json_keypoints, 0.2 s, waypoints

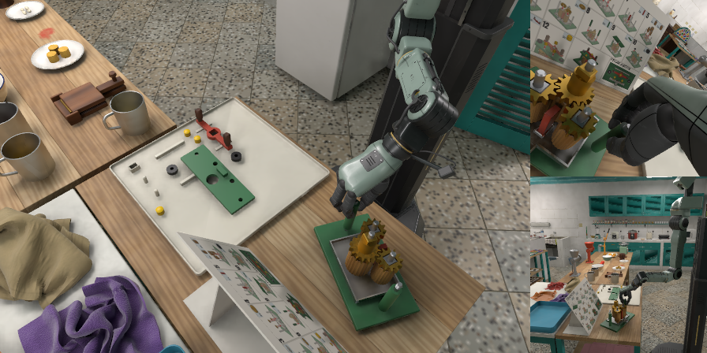R 451 233 116, 2 -1 -100, 97 -25 3, 11, tips 20 41 148, 31 71 149, 7 71 149, -14 51 67. Base. Camera 885 490 823, -36 -50 -79, -81 58 0
{"arm": {"points": [448.2, 234.4, 236.1, 436.0, 236.5, 115.7, 465.8, 228.7, 116.5], "thumb": [20.3, 41.4, 147.8], "index": [30.5, 71.2, 149.2], "middle": [7.5, 71.4, 149.2], "ring": [-14.3, 51.2, 66.9]}, "base": [0.0, 0.0, 0.000]}

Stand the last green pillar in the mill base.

{"arm": {"points": [447.9, 234.2, 223.0, 441.3, 235.2, 102.8, 460.6, 230.2, 103.3], "thumb": [21.6, 53.4, 144.1], "index": [29.1, 64.0, 146.8], "middle": [7.7, 65.7, 147.2], "ring": [-14.3, 51.3, 66.9]}, "base": [-0.1, 0.0, 0.000]}
